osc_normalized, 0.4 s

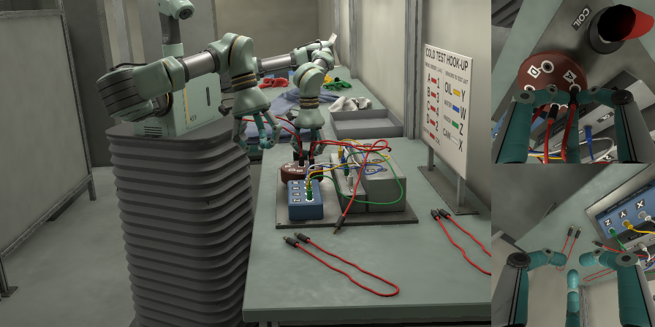R 477 -289 227, 25 -4 -97, 63 77 13, 22, tips 0 -19 133, 16 9 132, -16 9 133. L 432 105 95, 1 -7 -100, -13 99 -7, 13, tips 0 14 133, 12 -7 133, -14 -8 133. Base. Camera 1039 -1333 561, -48 82 -29, 87 48 -8

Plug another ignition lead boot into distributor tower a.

[0.000, 0.000, 0.000, 0.000, 0.000, 0.000, 0.69, 0.000, 0.000, 0.000, 0.000, 0.000, 0.000, 0.000, 0.000, 0.000, -0.005, 0.013, -0.008, 0.000, 0.000, 0.000, 1.00, 0.000, -0.075, -0.055, -0.083, 0.054, -0.078, 0.111, 0.065, -0.081, 0.000, 0.000, 0.000]
